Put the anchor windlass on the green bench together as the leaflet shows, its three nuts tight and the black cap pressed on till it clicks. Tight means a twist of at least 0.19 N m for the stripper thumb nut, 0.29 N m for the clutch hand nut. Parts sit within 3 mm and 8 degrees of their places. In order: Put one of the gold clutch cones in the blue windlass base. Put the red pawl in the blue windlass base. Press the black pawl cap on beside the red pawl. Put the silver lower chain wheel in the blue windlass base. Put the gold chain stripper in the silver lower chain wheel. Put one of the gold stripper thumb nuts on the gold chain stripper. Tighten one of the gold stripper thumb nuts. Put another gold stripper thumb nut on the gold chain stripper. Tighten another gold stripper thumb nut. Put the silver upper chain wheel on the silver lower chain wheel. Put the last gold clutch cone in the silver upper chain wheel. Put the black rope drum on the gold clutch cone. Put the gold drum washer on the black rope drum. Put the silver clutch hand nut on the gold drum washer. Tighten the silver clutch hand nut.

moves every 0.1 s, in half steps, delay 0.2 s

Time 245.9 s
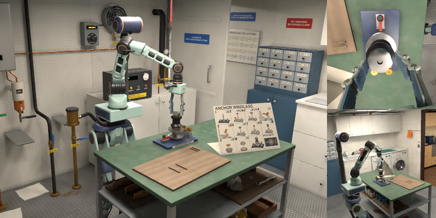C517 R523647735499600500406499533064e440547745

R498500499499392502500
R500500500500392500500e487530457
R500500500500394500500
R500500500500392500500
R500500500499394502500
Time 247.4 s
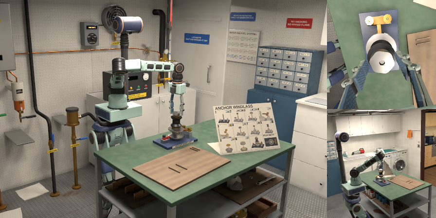C517 R523647735499600499588500453064e436577716

R500502500499392502500
R500500500499394502500e509538484
R500500500500392503500
R500502500500392503500
R500502500499394502500
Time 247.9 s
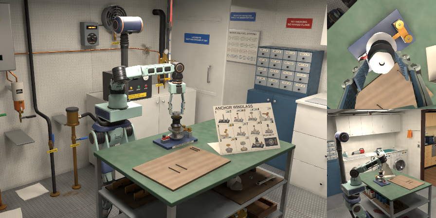C517 R523647735499600499580501560064e438588711

R500500500500400500500e501506498
R500500500500438500500
hold
hold
R500500500500500500460
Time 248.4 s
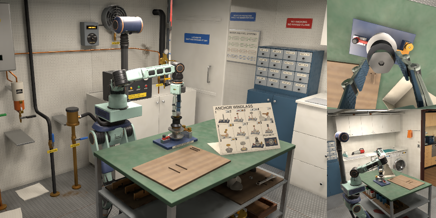C517 R523647735499600500534501594064e439590710

R500500500500500500460
R500500500500500500460
R502500501500500500460
R500500500500508500490
R502500501500546500490
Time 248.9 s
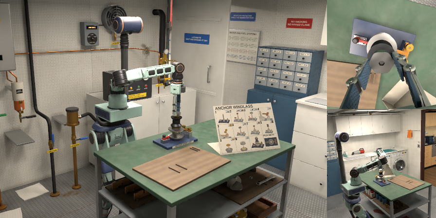C517 R523647735499600499534501594052e439590710

R502500501500586500490
R502500501501604498500
R500500500501608498500
R500500500501606498500
R500500500500606497500e491466516
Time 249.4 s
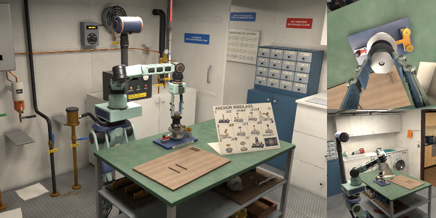C517 R523647735499600499593502536052e437582713

R500500500500606497500
R499500502500608497500
R499500502500606497500
R499500502500608500500
R499500502500608500500e499460528
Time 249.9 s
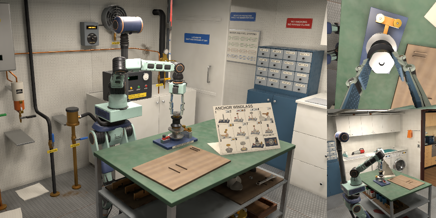C517 R523647735499600500579500439051e436571719

R497500503500608500500
R497500503500608500500
R499500504500608500500
R499500504500606500500
R498500506501606498500e504466535
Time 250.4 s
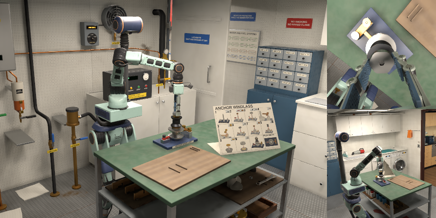C517 R523647734499600499498499400051e436560729

R498500506501606498500
R498500506503604500500
R499500507503606500500
R499500507501608498500
R499500507503606497500
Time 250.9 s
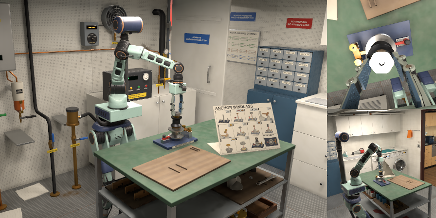C517 R523647734498600499409498458051e439551739

R499500507501608496500
R501500508500606497500e507482535
R501500508500604497500e503490521
R501500508500608497500e501490517
R501500508500606497500
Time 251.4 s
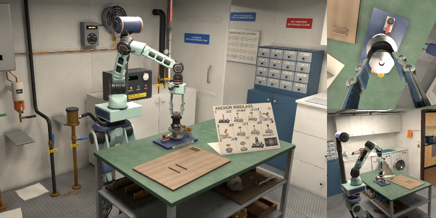C517 R523647734499600499417499556051e442546748

R501500508500606497500
R501500508500600497500
R502500507498564499500
R502500507
hold
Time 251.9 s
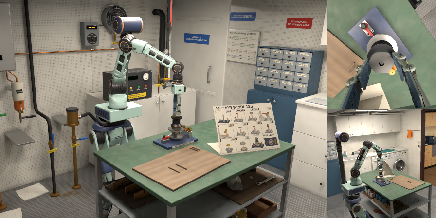C517 R522647734499600500481500598051e444543754

hold
R502500507500498500513
hold
hold
hold
R500500500500474500500
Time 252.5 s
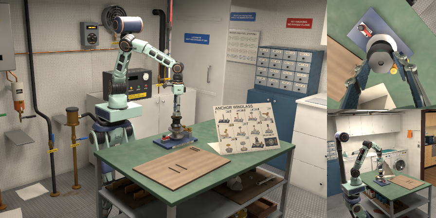C517 R523647735499600499482500598064e444543755

R500500500500432500500
R498502499499404502500e484516460
R498502499499394502500e479526445
R501500498500392500500
R500500500500392500500
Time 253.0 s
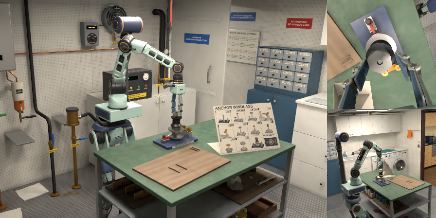C517 R523647735499600499434500575064e441546747

R500500500500394500500e488526458
R500500500500392503500
R501500498499394502500
R500500500500396500500
R500500500500394500500e489538457
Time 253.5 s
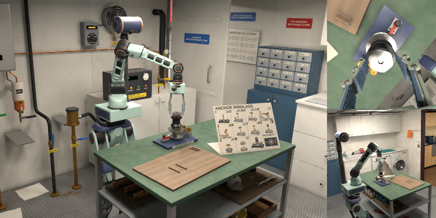C517 R523647735499600499404499471064e438553736

R500502497499394502500
R500502500499396502500
R499500502500394500500
R500500500500394500500
R500500500499392502500
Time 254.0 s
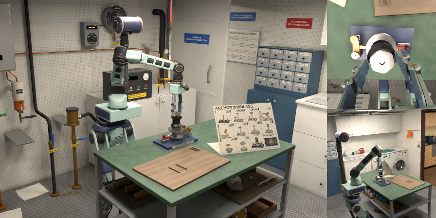C517 R523647735500600499475499403064e436563725

R500500500499392502500
R500500500499394502500
R500500500499394502500
R500500500499394502500
R500500500499394502500e505542475
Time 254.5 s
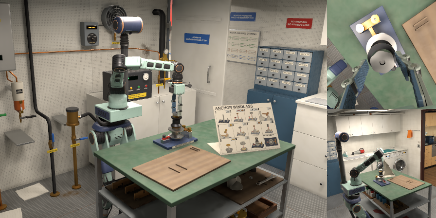C517 R523647735500600499562499422064e436573718

R500502500499392502500
R500502500499392502500
R500500500499394502500e509538484
R500500500499396502500
R501502498499394502500
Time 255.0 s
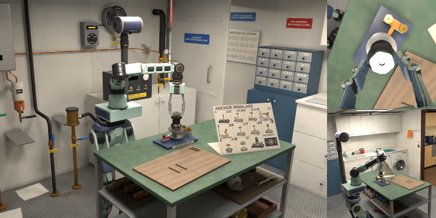C517 R523647735500600499599500513064e437584712

R500500500499394502500e510536488
R498500499499394502500
R498500499499420502500
R500500500499460502500
hold
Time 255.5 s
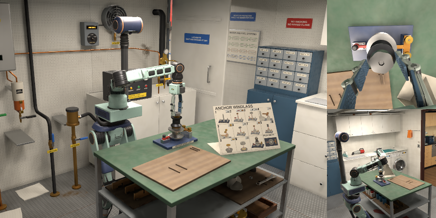C517 R523647735500600499538501593064e439593709

hold
R500500500500502500460
R499500502500502500460
R500500500500500500460
R500500500500500500460
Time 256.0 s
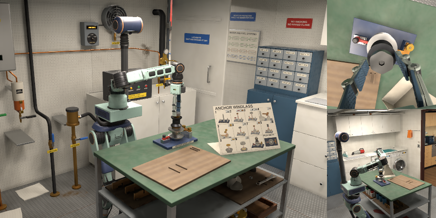C517 R523647735499600499534501594057e439593709

R500500500500500500490
R500500500501500498490
R500500500501524498490
R502500501503568500500e499486504
R502500501503598500500
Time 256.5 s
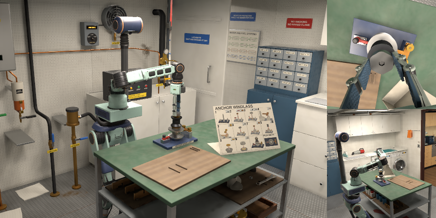C517 R523647735499600499541501591051e439592710

R500500500501604498500
R500500500500608497500e490468512
R500500500500606497500
R500500500500608497500
R500500500500606497500e488466514
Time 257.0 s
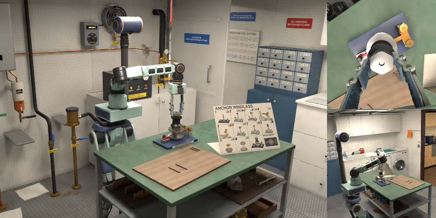C517 R523647735498600499599502516051e438583713

R498500499500608497500
R497498500500608497500
R497498500500608497500
R499498502498608499500e494460526
R497498503498606499500
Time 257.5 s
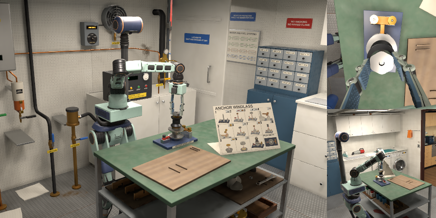C517 R523647735499600500572501431051e436573718

R497498503500608500500
R497498503500606500500
R497498503500608500500
R498498506500606500500e506462534
R498498506500606500500
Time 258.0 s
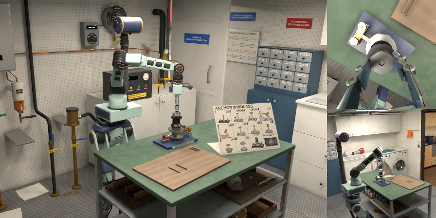C517 R523647734500600499478499402051e436562727

R498498506501608498500
R498500506501606498500
R499500507501604498500
R499500507501608498500
R499500507503608497500e507474538
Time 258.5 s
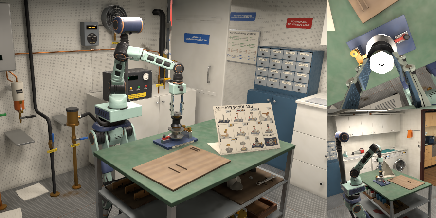C517 R523647734499600498405498468051e439552738

R501500508501606496500
R501500508500608497500
R501500508500606497500
R501500508500606497500e508482533
R501500508500606497500
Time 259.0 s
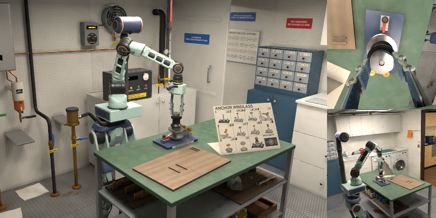C517 R522647734499600499431499573051e442546748

R504500508498582499500
R504500508500536500500
R502500507500508500500
hold
hold
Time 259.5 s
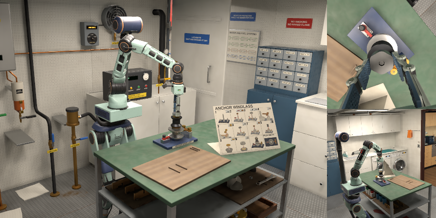C517 R522647734499600500483500598051e444544753

R502500507498498499513
hold
R502500507500498500500
hold
hold
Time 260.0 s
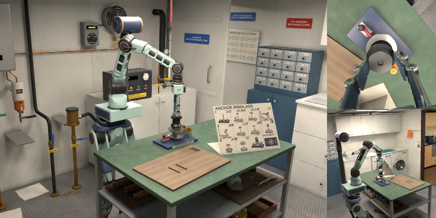C517 R523647735499600499483501598064e444543753

hold
R502500501500474500500
R500500500500432500500
R498500499500402500500
R500502500500394500500e487518463
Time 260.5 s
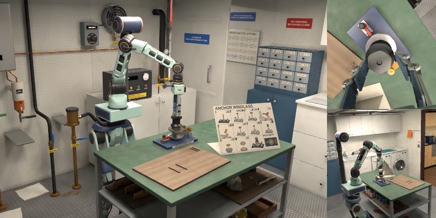C517 R523647735499600499459500591064e443544751

R501502498499392502500
R501500498499396502500
R500500500500392500500
R500500500500392500500e485530456
R500500500499394502500
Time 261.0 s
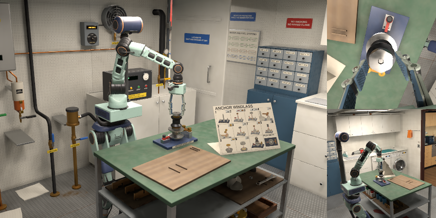C517 R523647735499600499401500512064e439549742

R500500500499392502500
R500500500499392502500
R500500497500394500500
R498500499500392500500e492542457
R500500500499392502500
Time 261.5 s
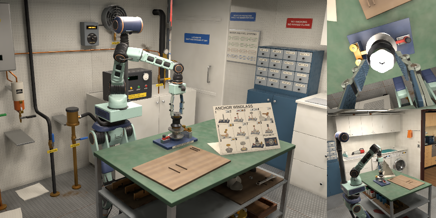C517 R523647735500600499438499422064e437558731

R500500500499392502500
R500500500499394502500
R500502500499396502500e502544467
R500502500499394502500
R500500500500392503500
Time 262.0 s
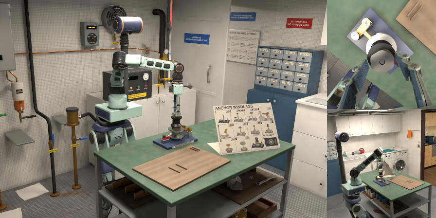C517 R523647735499600499535499406064e436569721

R500500500500392503500
R500502500500394500500e504544474
R500500500500394500500
R498500499499394502500
R500500500499394502500e509538484
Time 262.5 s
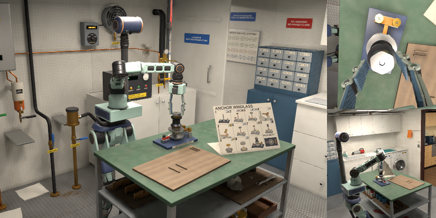C517 R523647735499600500598500482064e437581714

R500502500499394502500
R501502498499394502500
R500500500499394502500e509534489
R499500502499394502500
R500500500500418500500
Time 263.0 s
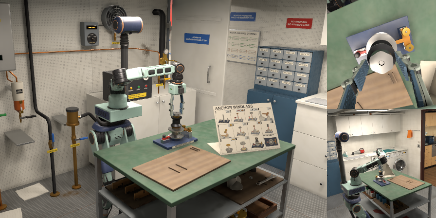C517 R523647735499600499566501575064e439591710

R500500500500462500500
hold
hold
R500500500500500500460
R500500500500500500460
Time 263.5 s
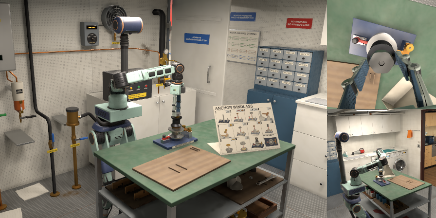C517 R523647735499600499534501594064e439593709

R500500500500500500460
R500500500500500500460
R500500500500500500490
R500500500500500500490
R502500501500524500490e496476507
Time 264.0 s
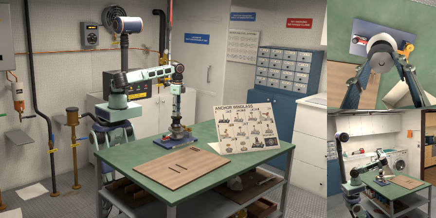C517 R523647735499600499534501594051e439593709

R502500501500566500500e490452515
R502500501500592500500
R502500501501602498500
R500500500501602498500
R500500500501604498500
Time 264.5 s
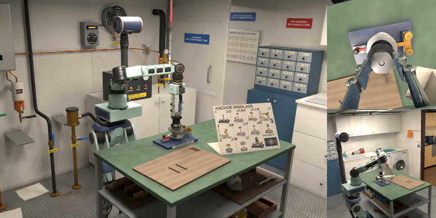C517 R523647735499600499582501558051e438584713

R500500500501602498500
R500500500500600497500e493468518
R499500502500602497500
R499500502500600497500
R499498502500600500500
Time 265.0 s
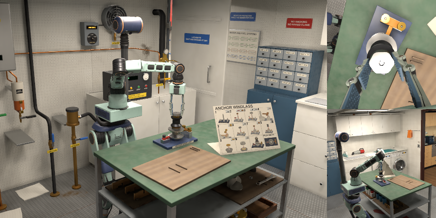C517 R523648735499600500589501455051e436574718

R499498502500602500500
R499498502500602500500e501464527
R497498503500604500500e502474520
R497498503500602500500
R497498503500604500500
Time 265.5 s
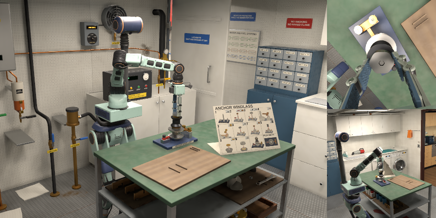C517 R523648734499600499511499401051e436564725

R498498506501600498500
R498500506501600498500
R498500506503602500500e508472533
R498500506503602500500
R499500507501602498500
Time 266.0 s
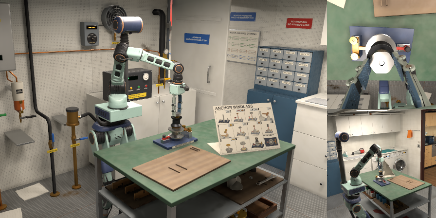C517 R523648734499600499424498435051e438554735

R499500507501600498500
R499500507503602497500
R499500507503604497500
R501500508500602497500e507480532
R501500508500600497500
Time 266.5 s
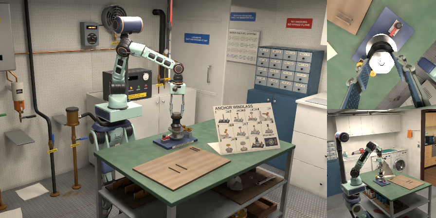C517 R523647734498600499404499527051e441548745

R501500508500602497500e504486527
R501500508500600497500
R501500508500576497500
R501500508498538499500
hold
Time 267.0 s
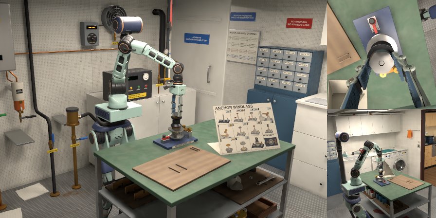C517 R522647734499600500453500588051e443544751

hold
R502500507500502500515
hold
hold
hold
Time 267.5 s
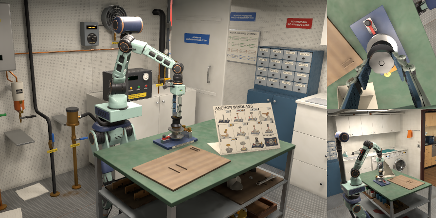C517 R523647735499600500457500590057e444544752

hold
hold
hold
R499480502
R500460500498498499503
R500456500497488500500
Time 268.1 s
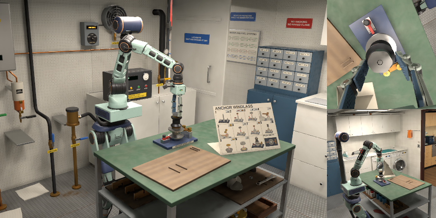C517 R523646735499600500457500590066e443544753

R499466502495476503505
R500474500492468504500
R499478502492464504503
R497480500492464504500
R498480499492464504500
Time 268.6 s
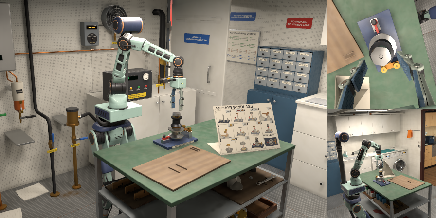C517 R522636735498600493435504576075e441541757

R500480500490464505500e493496505
R500480500490464505505
R500480500492464504500
R497480500492464504503
R497480500490466502500
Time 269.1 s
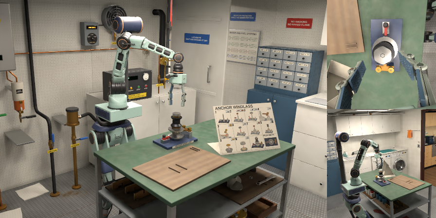C517 R522630735499599484413507548081e439539759

R500478500490466502503
R500480500492464504500
R500482500492464504500
R500482500492466504503
R499480502492464504505
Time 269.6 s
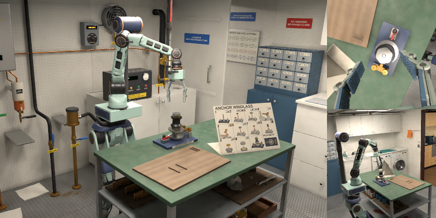C517 R522625735503597476401507515087e435537764

R499482502492464504500
R497484500492464504503
R500486500492464504500e483494517
R500486500492466504503e484494518
R498486499490466505500e484492525
